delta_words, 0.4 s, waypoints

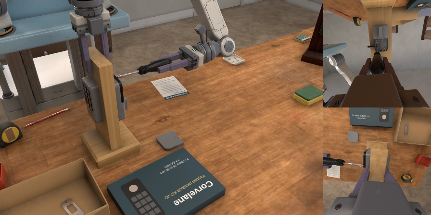R -165 365 667, 0 100 0, -85 0 -53, 35. L -13 429 779, -86 1 -51, 51 3 -86, 33. Camera 649, 0 60 80, 100 1 0

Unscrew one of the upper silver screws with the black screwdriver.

R right 2 down 6 away 1 cw 1 close 10 L left 5 up 1 near 1 tipaway 51 ccw 1 tipleft 31 close 10
